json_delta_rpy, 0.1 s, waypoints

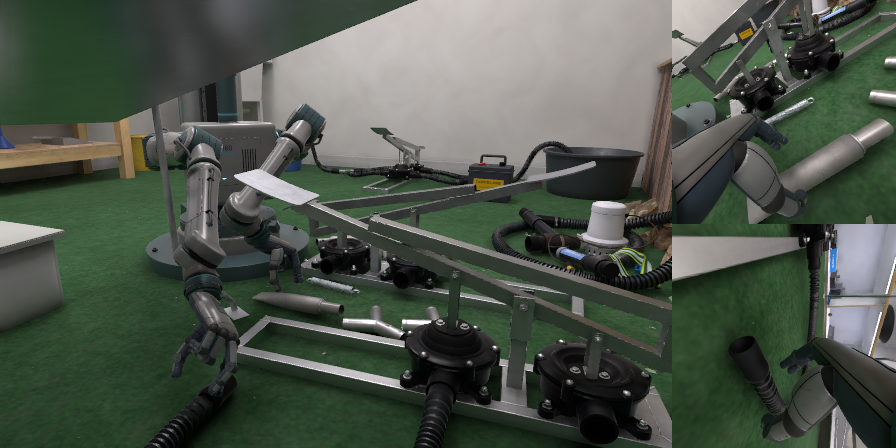R 778 -329 66, 29 -62 -73, 86 51 -9, 67, tips 15 6 122, 23 89 123, 6 89 123, -9 31 78, -19 32 70. L 486 -21 64, 26 4 -97, 43 -90 8, 68, tips 15 -6 122, 23 -89 123, 6 -89 123, -8 -32 78, -18 -32 71. Camera 1439 -479 495, -82 51 -26, 53 85 0

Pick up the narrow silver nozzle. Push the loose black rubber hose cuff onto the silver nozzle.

{"right": {"position": {"x": 2.9, "y": -0.2, "z": 0.2}, "rotation": {"roll": 0.0, "pitch": -0.4, "yaw": 0.0}, "grip": 0.73, "thumb": {"thumb_x": 0.0, "thumb_y": -0.3, "thumb_z": 0.0}, "index": {"index_x": 0.0, "index_y": 0.2, "index_z": 0.3}, "middle": {"middle_x": 0.0, "middle_y": 0.2, "middle_z": 0.0}, "ring": {"ring_x": 0.0, "ring_y": -0.2, "ring_z": -0.5}, "little": {"little_x": 0.4, "little_y": 0.3, "little_z": 0.5}}, "left": {"position": {"x": 0.0, "y": 0.1, "z": 0.1}, "rotation": {"roll": -0.2, "pitch": -0.1, "yaw": -0.1}, "thumb": {"thumb_x": 0.1, "thumb_y": 0.0, "thumb_z": 0.3}, "index": {"index_x": -0.1, "index_y": 0.0, "index_z": 0.5}, "middle": {"middle_x": 0.0, "middle_y": -0.2, "middle_z": 0.0}, "ring": {"ring_x": -0.1, "ring_y": 0.0, "ring_z": -0.2}, "little": {"little_x": 0.7, "little_y": -0.2, "little_z": 0.3}}}
